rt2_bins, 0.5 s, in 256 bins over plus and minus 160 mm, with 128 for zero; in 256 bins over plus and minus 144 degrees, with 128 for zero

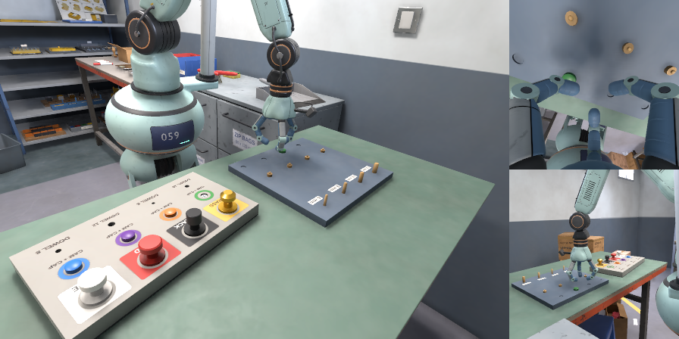R 349 196 51, 0 0 -100, 3 -100 0, 44, tips 0 -30 133, 26 15 133, -26 15 132. Base. Camera 922 -316 383, -70 53 -47, 59 81 4

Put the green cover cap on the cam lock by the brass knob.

0 119 156 115 128 128 129 175 128 128 128 128 128 128 128 128 128 128 128 128
